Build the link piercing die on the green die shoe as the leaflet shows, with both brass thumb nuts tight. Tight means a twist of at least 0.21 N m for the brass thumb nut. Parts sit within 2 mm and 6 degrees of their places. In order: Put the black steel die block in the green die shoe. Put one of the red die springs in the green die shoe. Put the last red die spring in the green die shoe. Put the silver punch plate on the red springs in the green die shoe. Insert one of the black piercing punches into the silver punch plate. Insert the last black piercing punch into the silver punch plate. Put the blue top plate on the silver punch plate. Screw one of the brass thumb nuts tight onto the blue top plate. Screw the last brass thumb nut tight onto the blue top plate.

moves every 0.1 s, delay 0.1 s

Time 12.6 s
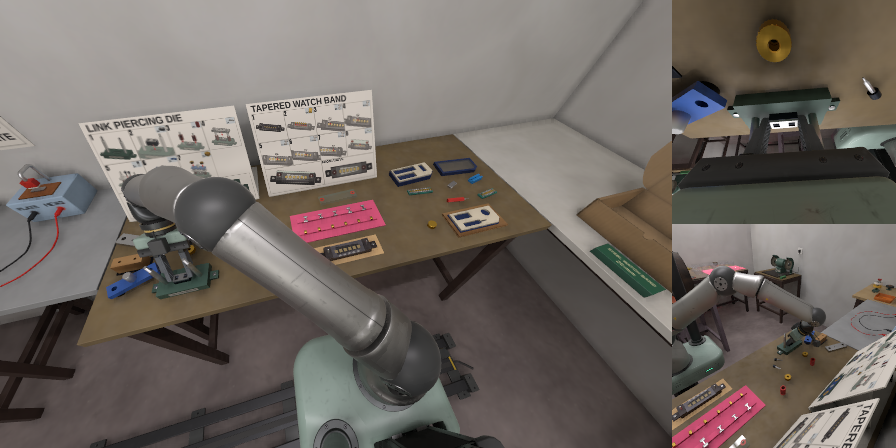C551 R393637313514584447597501526039e456555298

hold
hold
R500500500
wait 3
R500500500500500500515
R500500500500500500506
hold
hold
R499498502
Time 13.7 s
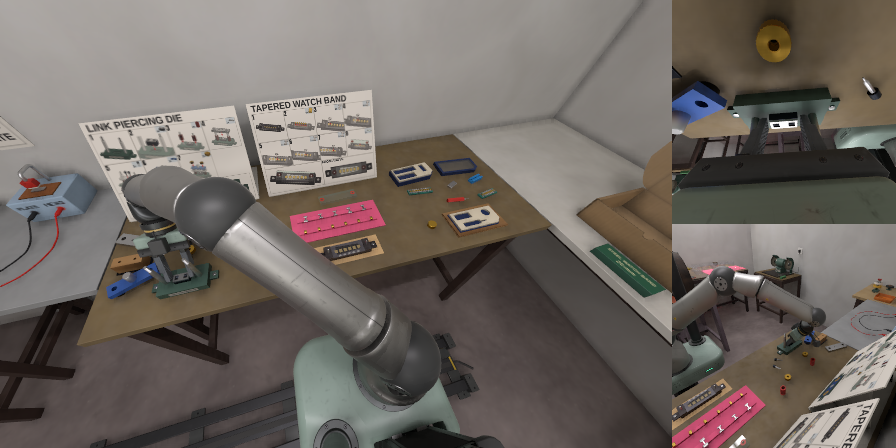C551 R393637313514584447597501526045e456555298

R498490506
R497483511
R497477514501500500500
R499476518502501500503
R506477525507501500500
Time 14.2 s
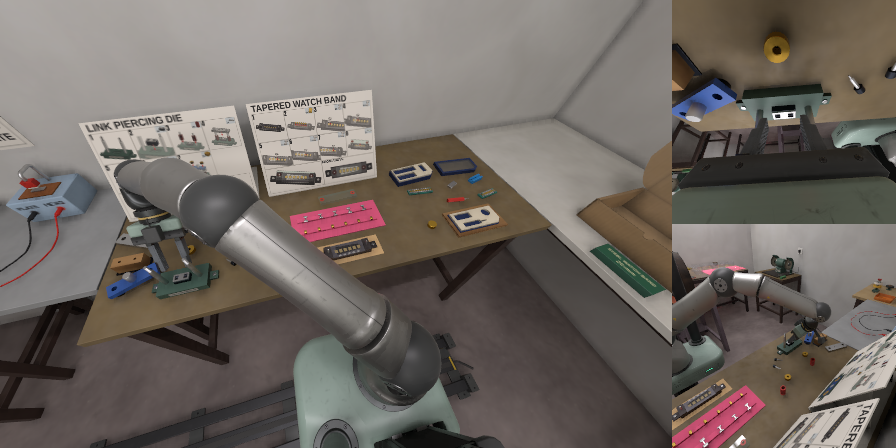C551 R392627320513585449597500526046e457555301

R513482529513502500497
R519487528516503500500
R522492526517503500500
R524495525518503501500e517474480
R524496524519503501500
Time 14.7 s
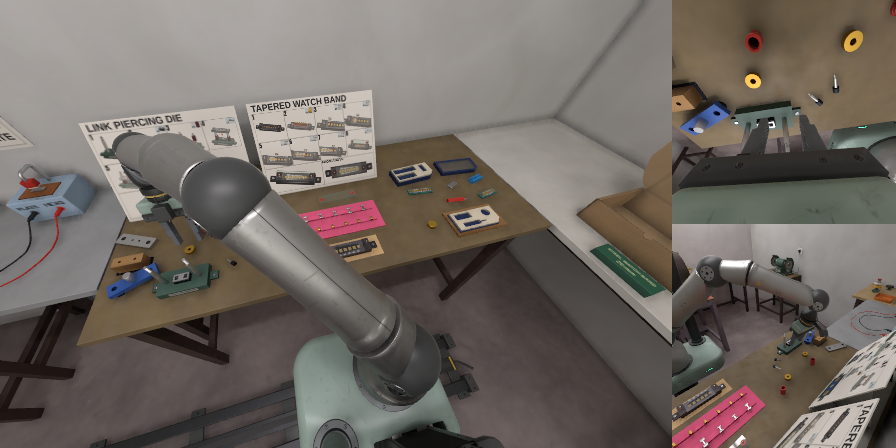C551 R402621335511596475598494520043e465544295

R524497523518503501500
R524499522518503502500
R524499522518503502500
R524498521518503502500
R524499522518503502500
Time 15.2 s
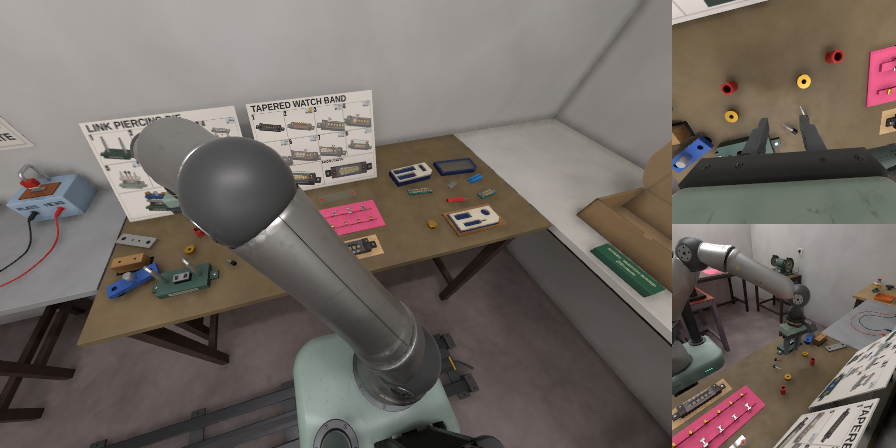C551 R415620347507599508599493511043e476532285

R525499522518503502500
R524500521518504503500e514488482
R524501521518504503500e512490482
R524503522518503503500e510492484
R523506522518503503500
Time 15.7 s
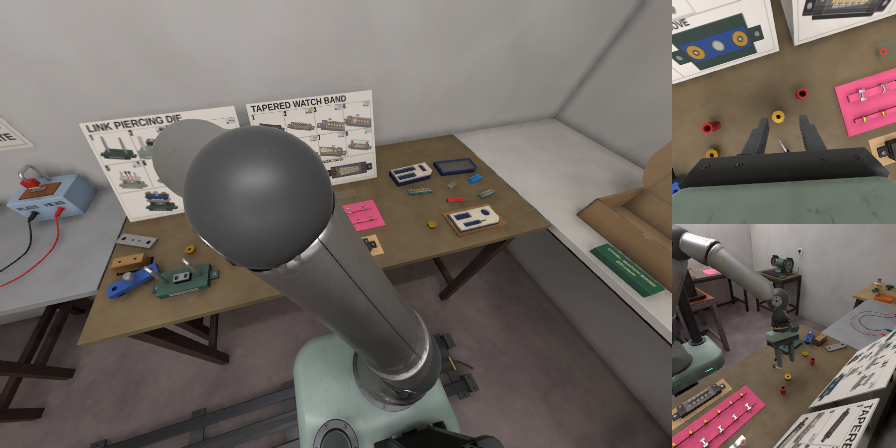C551 R429620359503592540600496503043e483526277

R521509519516502503500
R517513517513502503500
R511516513508501502500
R504516507
R501509503
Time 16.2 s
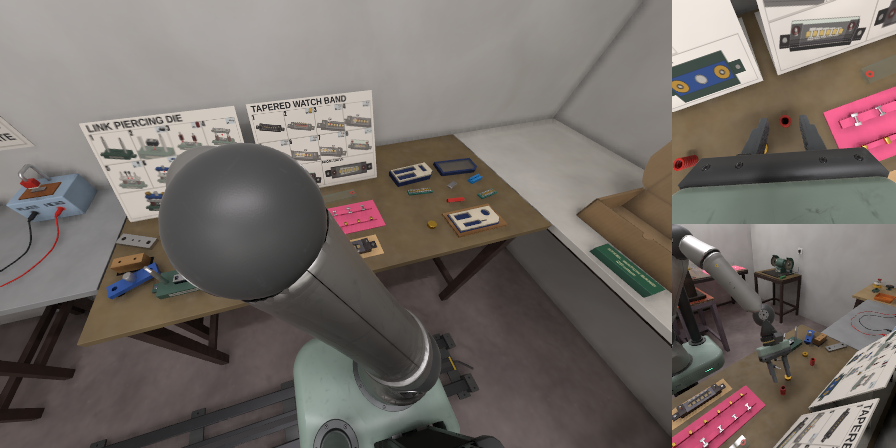C551 R436627367500582557600500500043e480528273

hold
hold
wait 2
R500508501
R499517502
R499520503
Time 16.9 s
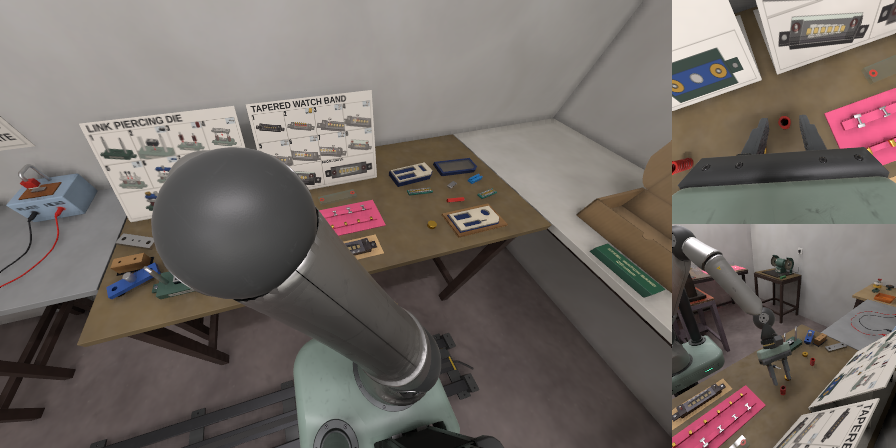C551 R436630368500582557600500500043e477529274

R500518504
R501514505
R500510504
R500505501
R499502500
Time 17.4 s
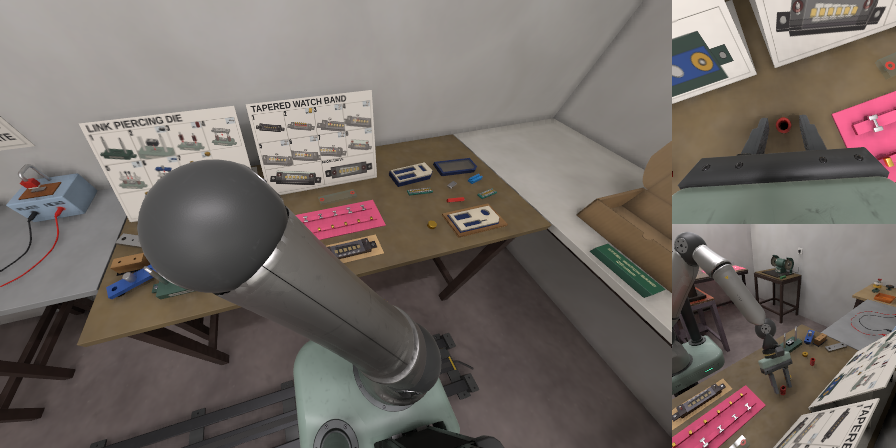C551 R436638370500582557600500500043e473533276

hold
R500500500500501500460
R500500500500501500460
R500500500500500500471
hold
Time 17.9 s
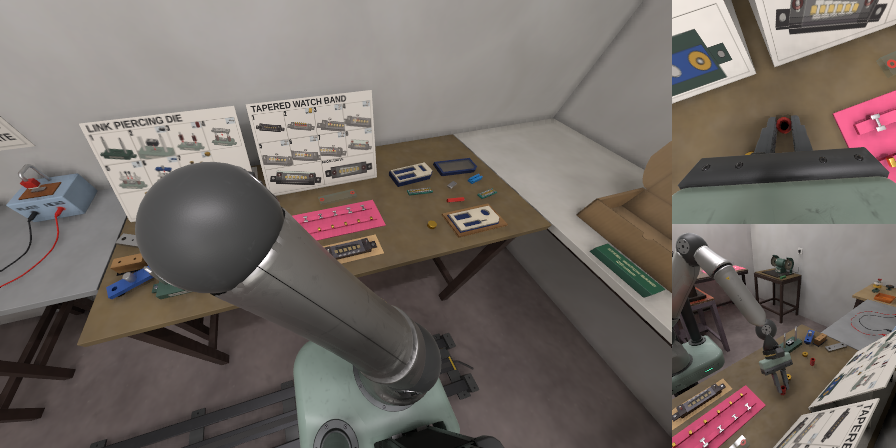C551 R436639370501582557600500499020e472533276

R500498500
R500491497
R500484495
R500481494
R500483495
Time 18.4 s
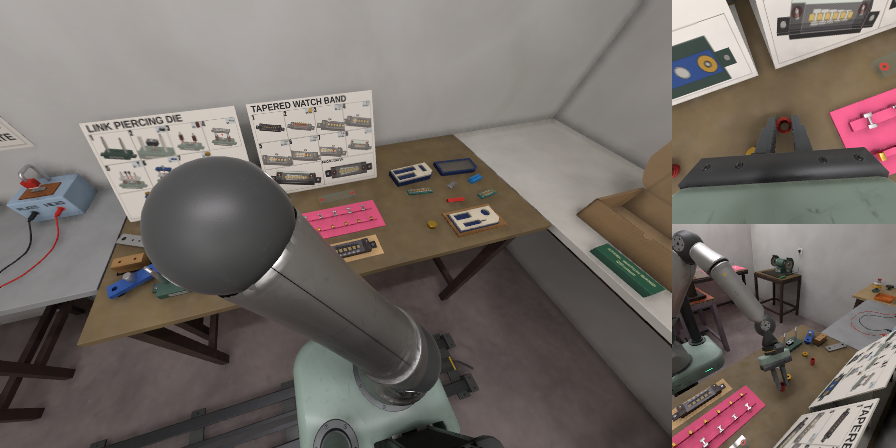C551 R436633368500582557600500499020e477530275

R500490497
R500497499
hold
hold
R497489495500497500500e508496495
R493479489499493500500e518490494
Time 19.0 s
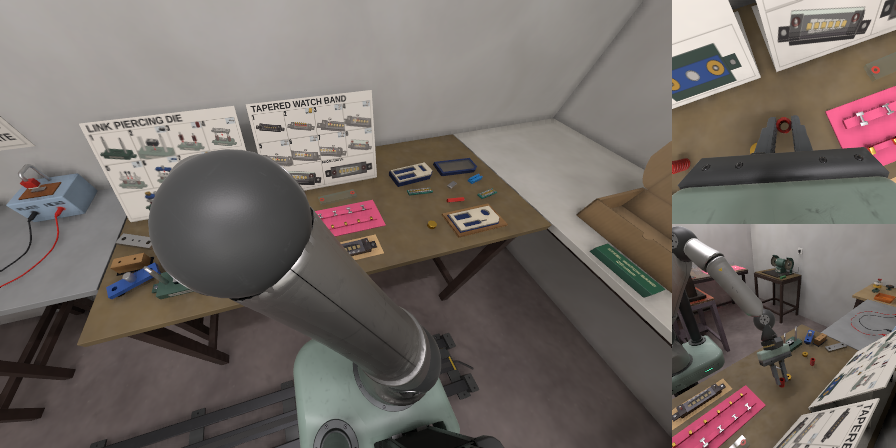C551 R436630367500582557600500500020e480528273

R487476480497488499500
R481479473496484498500
R479481469496482499500
R479484469497482500500
R480487469497481500500
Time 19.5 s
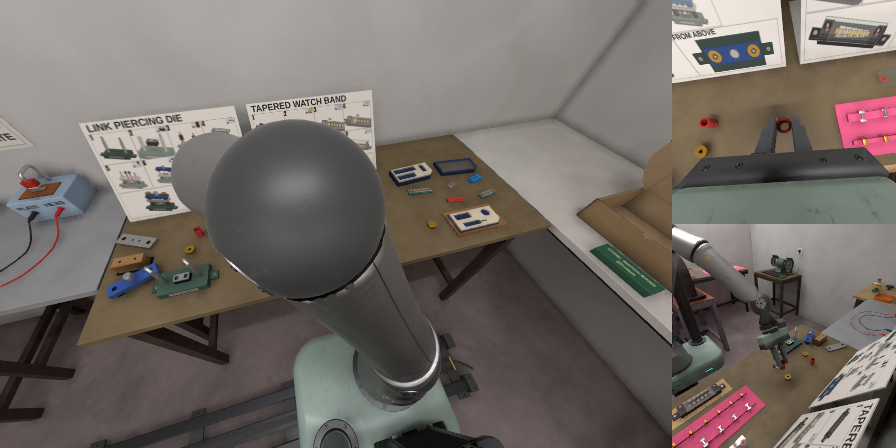C551 R427618353487585551596499527020e494521271

R479489468498481500500
R479489469499481501500
R479490469499481501500
R480491469500481501500
R479491468501481502500
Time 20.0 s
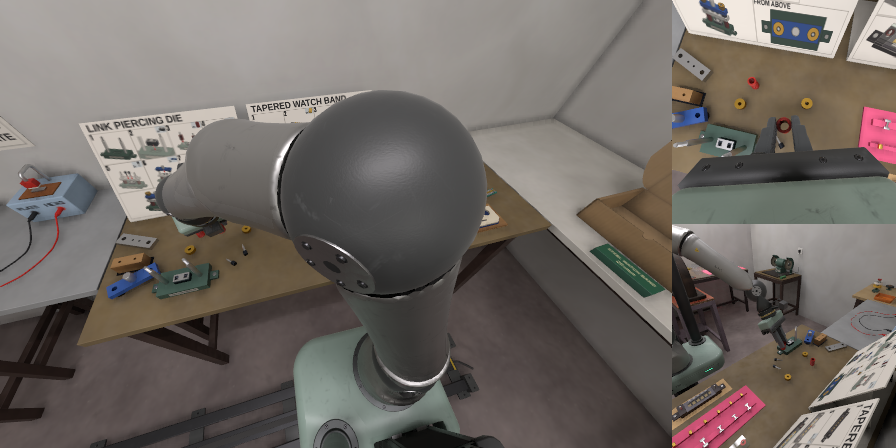C551 R416612336470586541581500559020e503519271

R479491468501481502500
R480492470502482502500
R481495473503484503500
R484498477502486503500
R488503485501490502500
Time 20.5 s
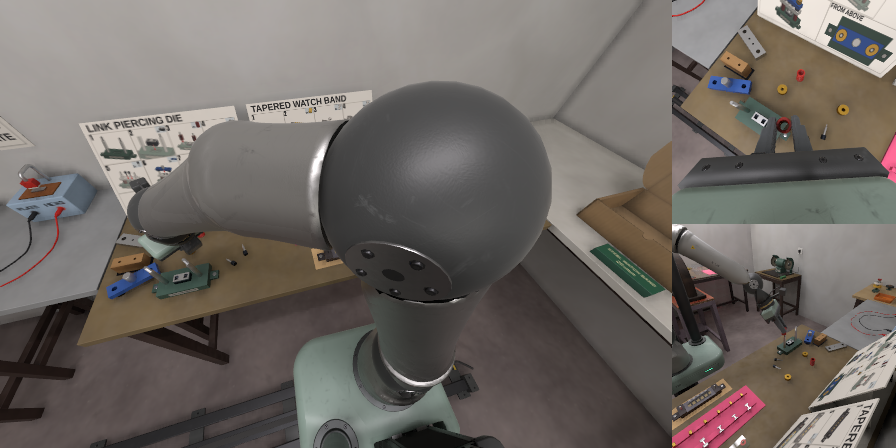C551 R405608320454583532557500582020e506518270

R492507492501495501500
R496506497
R499502499500499500500
hold
hold
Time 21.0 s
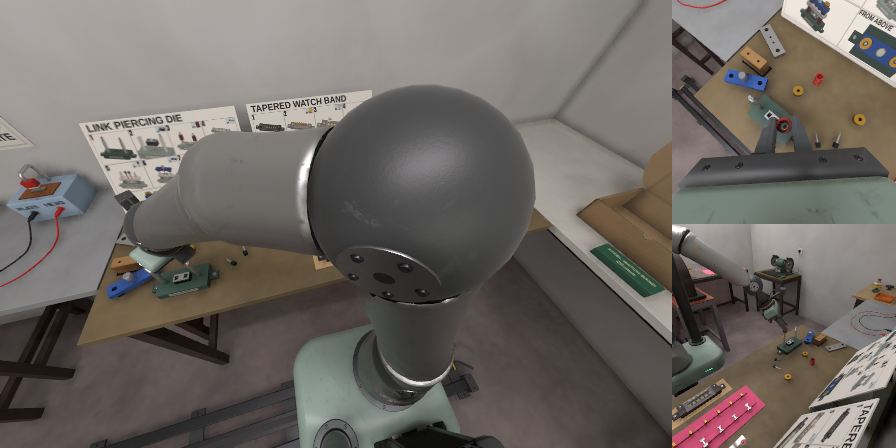C551 R402610317451582529550500586020e504518270

hold
R500505500
R500510500500500501500
R499513500
R500513500
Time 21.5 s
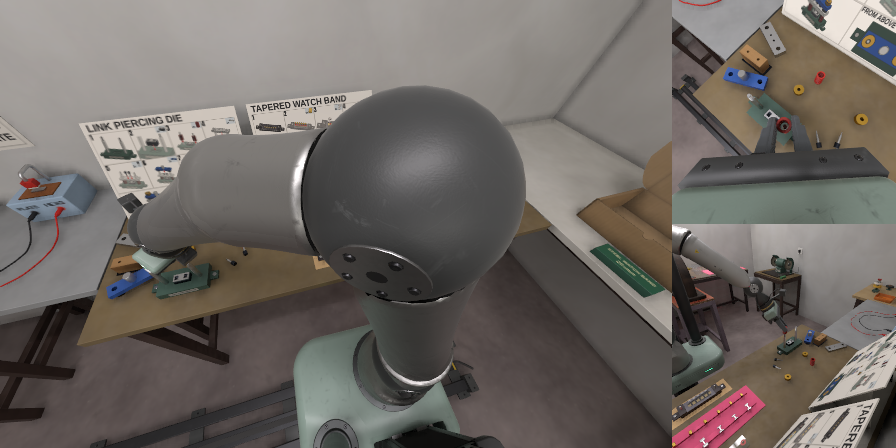C551 R402613317450582529550500586020e503519270

R500515500
R500517500
R500521500
R500523500
R500525500e486505506
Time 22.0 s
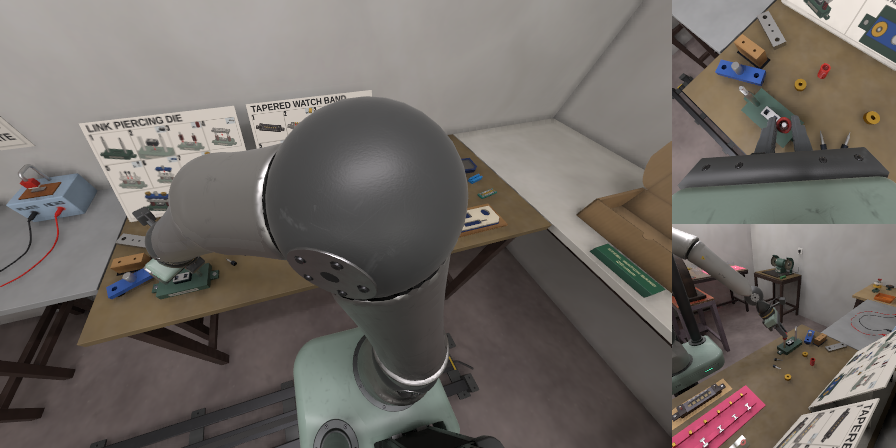C551 R402624317450582529550500586020e496520271

R500524500
R500520500
R500514499
R500507500
R500502500
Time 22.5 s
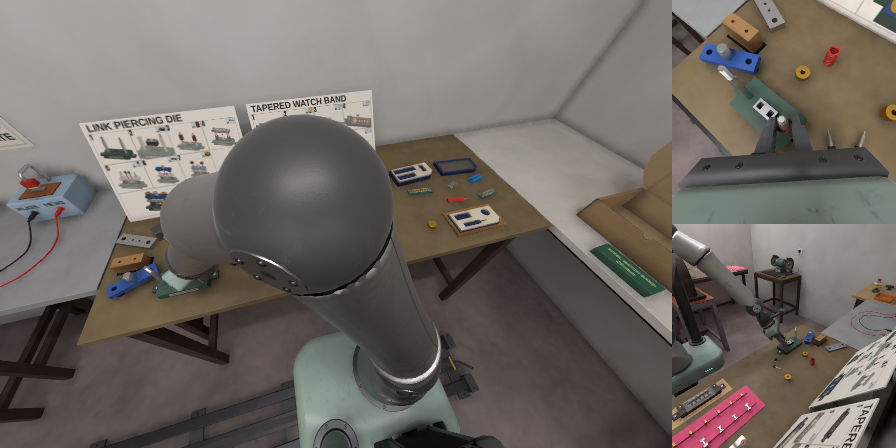C551 R402633317450582529550500586020e490523272

hold
hold
R500500500500500499514
R500500500500500500508
hold
R500500500500500500500
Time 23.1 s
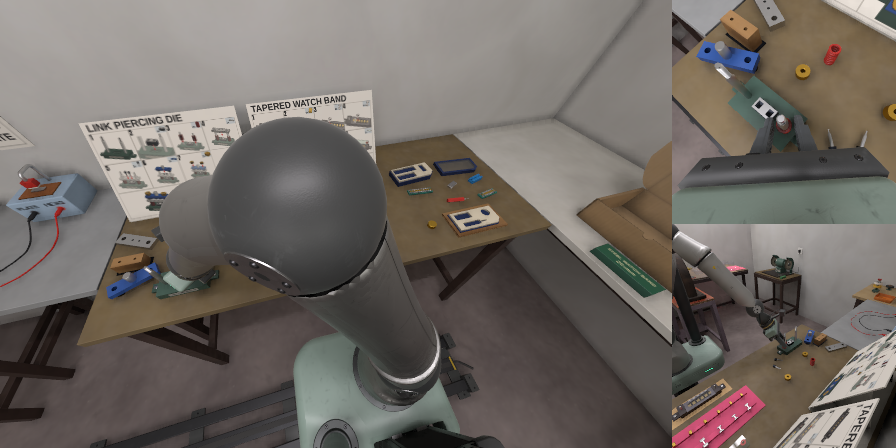C551 R402633317450582529550500586028e490523272

R503495498
R508487495
R512478493
R513473493
R509468500499503499515
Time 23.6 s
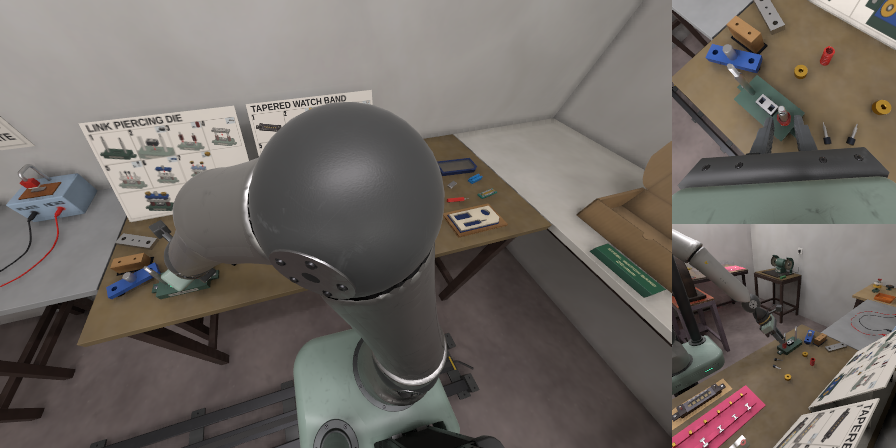C551 R406625314450582529550500586028e500519270

R502463511497508497500
R494468522496513496500
R487480530495516496500
R481492537495518496500
R479499540496518496500
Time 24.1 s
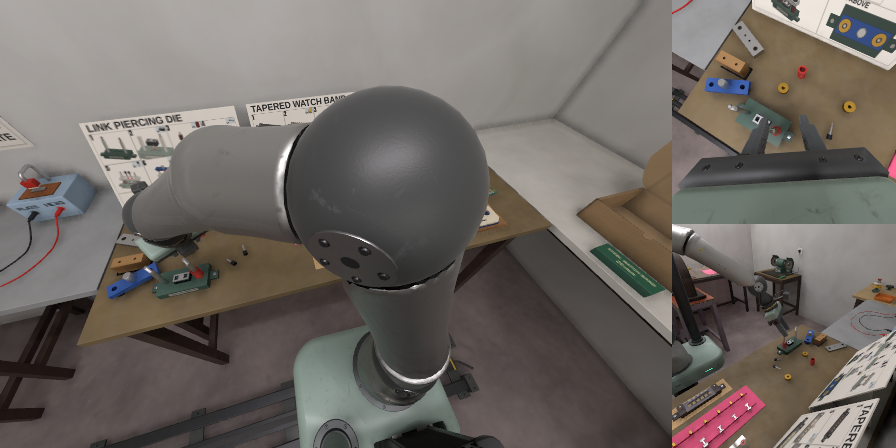C551 R401611329465587534573502569043e497520273

R478507540498517496500
R477515541498516497500e453523513
R479523538499513498500
R482528531500508499500
R488527523500504499500
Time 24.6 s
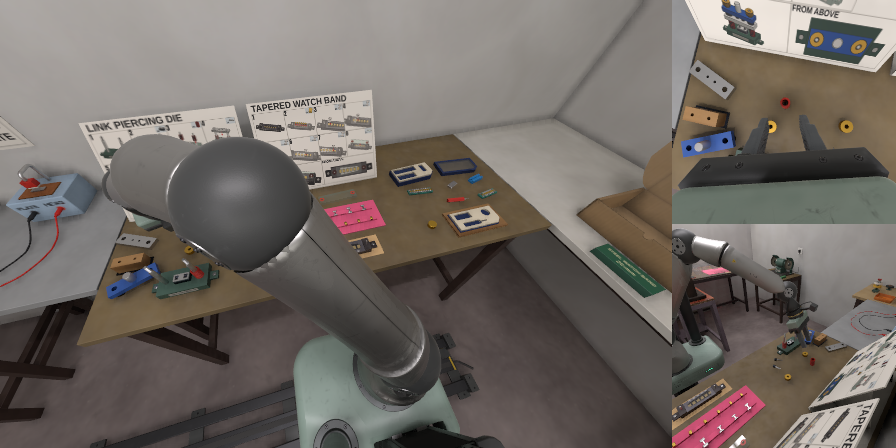C551 R391621348478590538586500551043e474532281

R493524514
R496515506
R498506502501500501500
hold
hold
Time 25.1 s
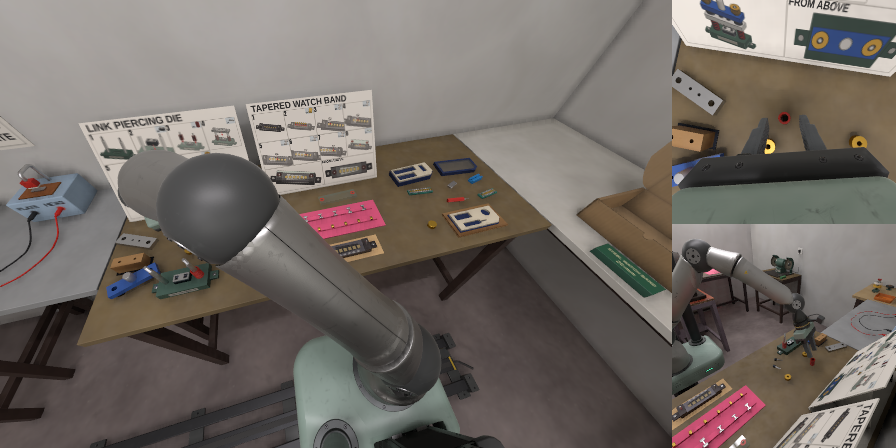C551 R389628352478590538587500549043e470536284

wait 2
R499509502
R498518504
R497521504
R498518503
R499516503
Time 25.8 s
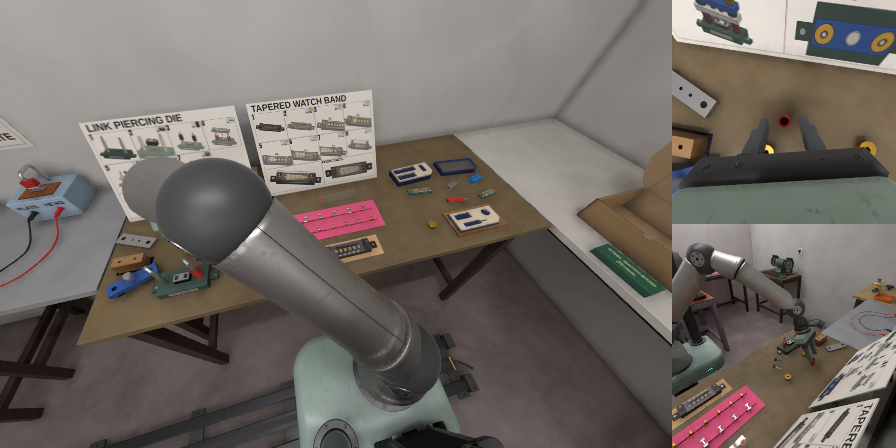C551 R387635353478590538587500550043e466540286

R499512503
R499506501
hold
hold
R500500500500500500460
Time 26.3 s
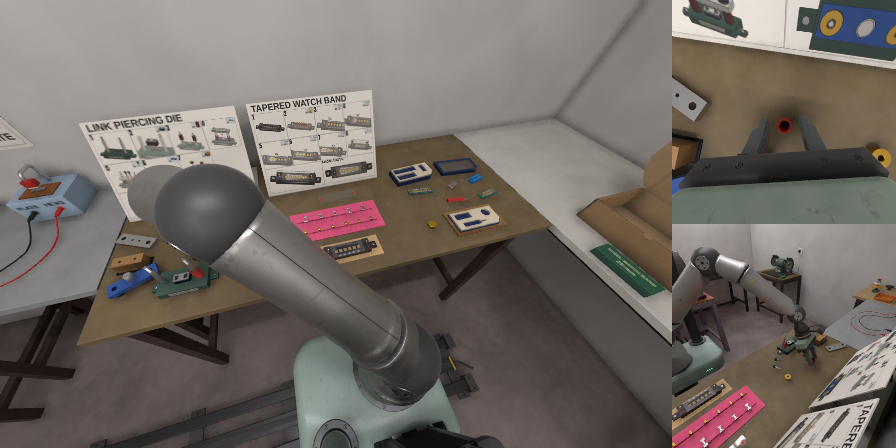C551 R387639354478590538587500549043e465541287

R500500500500500500460
R500500500500500500460
R500500500500500500480
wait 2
R501495499
R502487498
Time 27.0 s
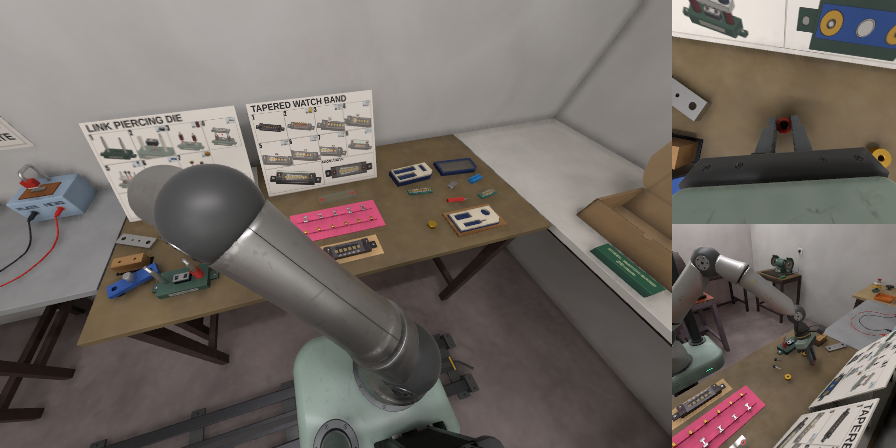C551 R387639354478590538587500549020e465541287

R502481496
R502481496e507492493
R502485497
hold
hold
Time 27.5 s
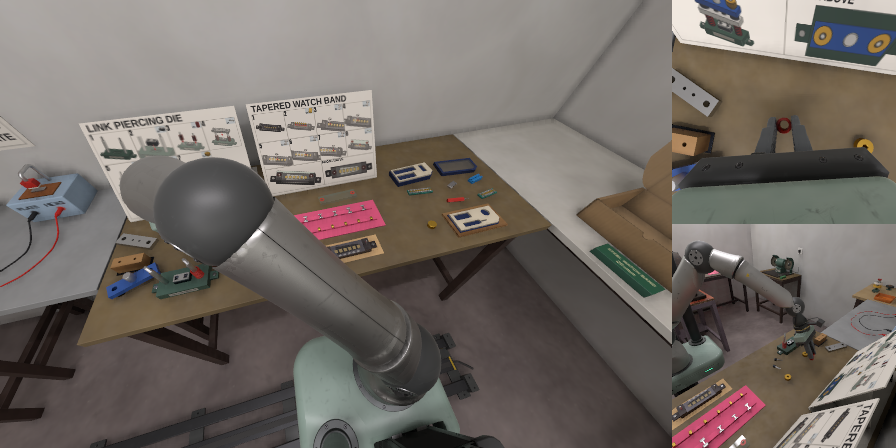C551 R388630352478590538587500549020e468537284

hold
R499489496500499500500
R498478490500498500500
R497472477500496500500
R495472466499494500500
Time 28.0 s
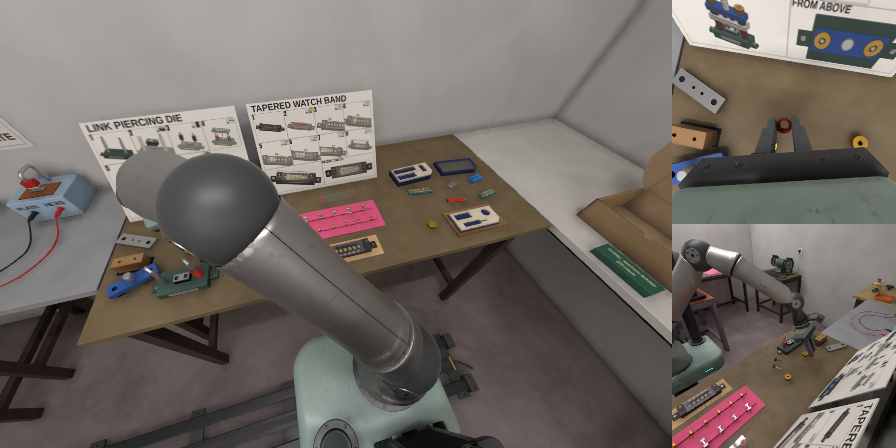C551 R388624349477590538586500551020e472534282

R494473458499493499500
R493477455500492499500
R493481453500491500500e513490481
R493483454500491500500
R493487458500492500500
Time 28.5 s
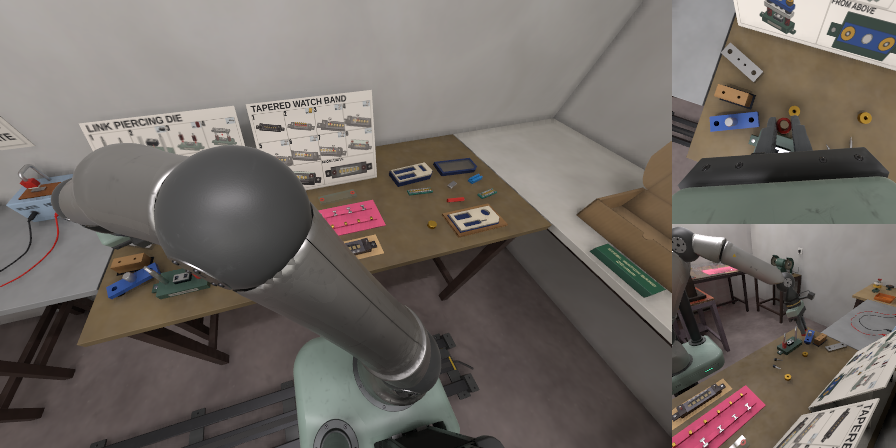C551 R384611325472590534577500564020e480527272

R494492465500494500500
R496501477500496500500
R497507488500497500500
R498506496
hold
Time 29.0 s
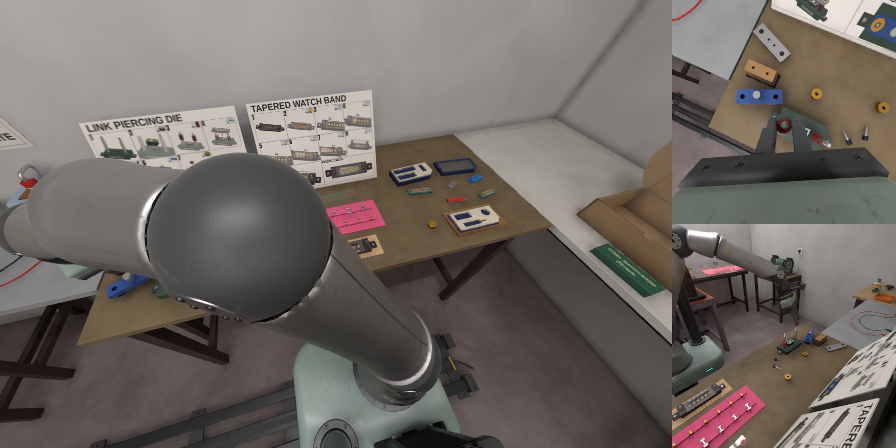C551 R382610311469590531571500571020e482527270

hold
hold
R500500500
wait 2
R500505500
R501511500
R500513500
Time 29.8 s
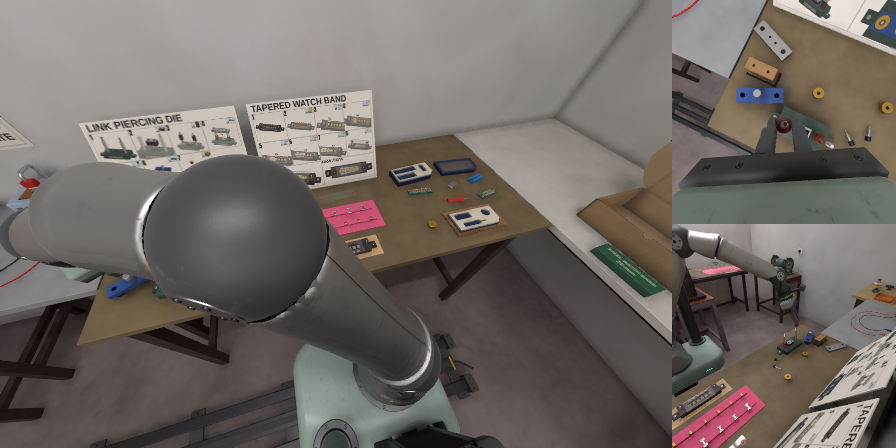C551 R382613311469590531571500571020e481527270

R500513500
R500515500
R500517500
R500521500
R500524500
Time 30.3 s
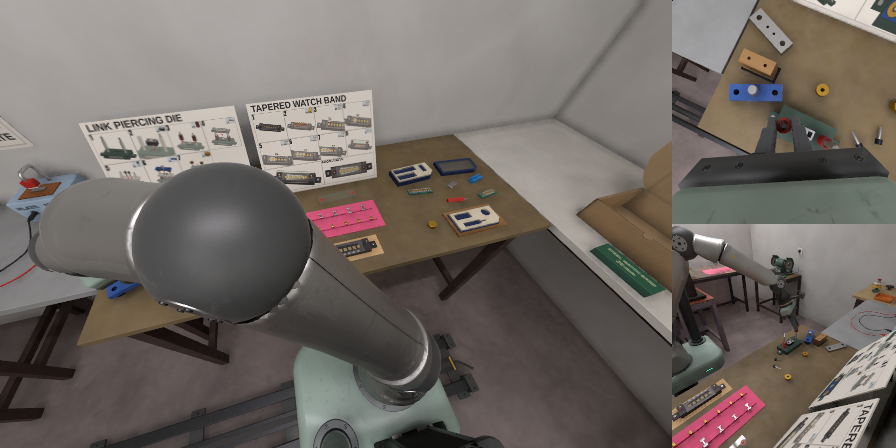C551 R382622311469590531571500571020e478529270

R500524500
R500523500
R500520500e491506497
R500514500e493504496
R500507500
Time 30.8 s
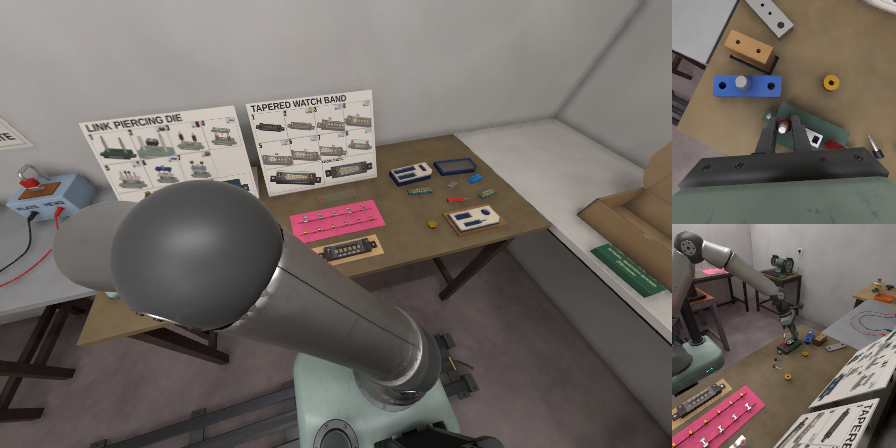C551 R382633311469590531571500571020e473532269

hold
hold
R500500500
R500500500500500500515
R500500500500500500509
R501499499
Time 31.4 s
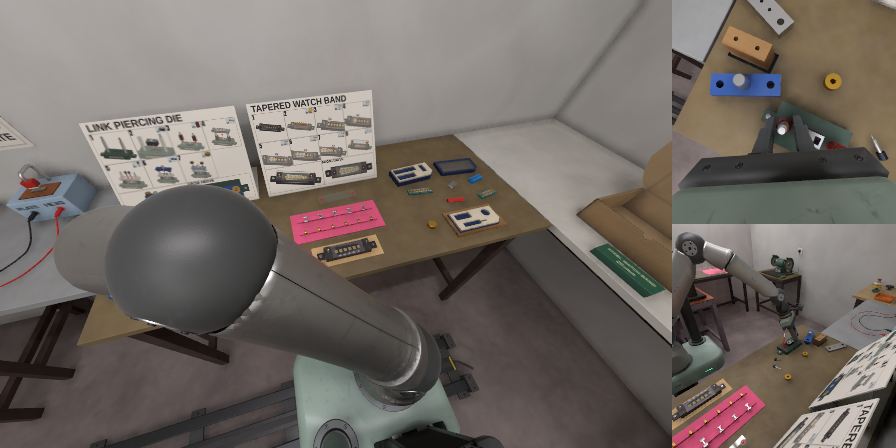C551 R382634311469590531571500571029e472532269

R504490497
R507481494
R508476491
R507473491500500500529
R502467499500497501500
